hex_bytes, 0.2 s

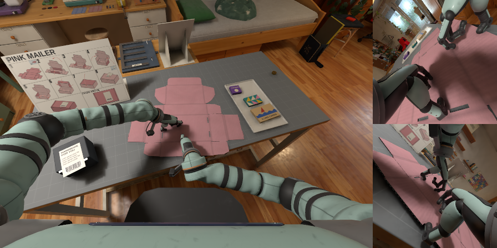R -6 614 277, -3 96 26, -17 -26 95, 32, tips 12 8 92, 13 69 91, 5 36 63. L -70 626 381, 0 100 1, -94 0 -35, 31, tips 12 -10 91, 13 -70 91, 5 -37 62. Base. Head 0 55. Camera 627, 0 84 55, 100 0 0

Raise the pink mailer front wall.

7FB82A7A678D7EC7F9A3F8008008008008008008008008008008008008008008009618008008007FF80D809800800800800800800800800
